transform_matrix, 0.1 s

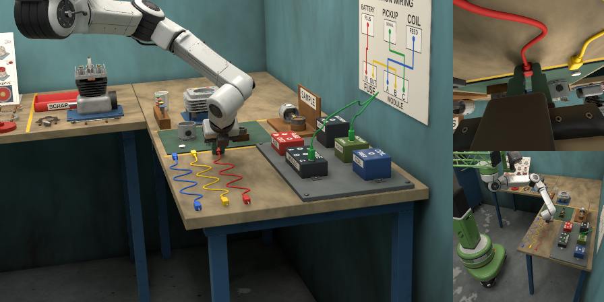R 782 168 21, 11 66 -74, -99 16 0, 14. Base. Camera 144 -1731 631, 32 90 -30, 94 -34 -5
matrix: -0.124 -0.986 0.108 0.782 -0.733 0.164 0.660 0.168 -0.668 0.003 -0.744 0.021; gripper: 0.014
base: 0.000 0.000 0.000

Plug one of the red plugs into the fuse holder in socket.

gripper: 0.000
